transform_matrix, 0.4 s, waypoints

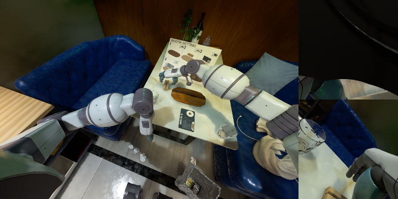R 832 33 807, 31 13 -94, 4 99 15, 68, tips 21 14 153, 30 103 155, 6 102 155. L 466 84 773, 53 -7 -85, 84 22 50, 119, tips 21 14 152, 30 -130 154, 6 -130 154. Base. Camera 219 19 1349, 59 16 -79, 26 -97 0
right matrix: -0.949 0.044 0.312 0.832 0.088 0.988 0.128 0.033 -0.303 0.149 -0.941 0.807; gripper: 0.068; thumb: 0.021 0.014 0.153; index: 0.030 0.103 0.155; middle: 0.006 0.102 0.155
left matrix: -0.147 0.836 0.529 0.466 0.974 0.216 -0.072 0.084 -0.175 0.504 -0.846 0.773; gripper: 0.119; thumb: 0.021 0.014 0.152; index: 0.030 -0.130 0.154; middle: 0.006 -0.130 0.154
base: 0.000 0.000 0.000

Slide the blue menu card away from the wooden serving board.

right matrix: -0.954 -0.035 0.299 0.845 -0.016 0.998 0.064 0.027 -0.300 0.056 -0.952 0.805; thumb: 0.021 0.013 0.153; index: 0.030 0.102 0.155; middle: 0.006 0.103 0.154
left matrix: -0.114 0.844 0.524 0.477 0.991 0.133 0.000 -0.065 -0.070 0.519 -0.852 0.765; thumb: 0.021 0.013 0.152
